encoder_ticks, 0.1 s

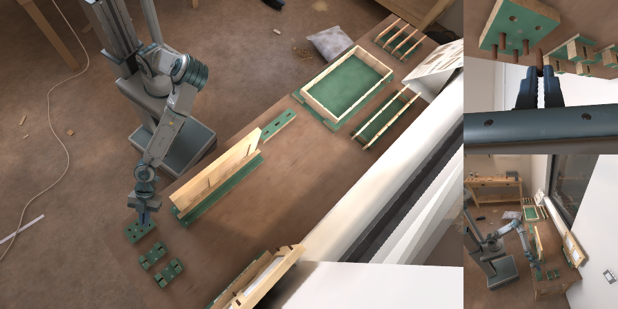R joints 10 53 -55 105 -67 -22 -76, 460 -522 82, 31 -63 -71, 90 44 0, 7. Torso joints 471. Base. Camera 755 -457 1041, -19 34 -92, 81 59 5
2166,2650,1424,3240,1285,1799,1180,7,471,0,0,2048

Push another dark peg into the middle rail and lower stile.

2168,2634,1440,3248,1267,1815,1216,0,471,0,0,2048
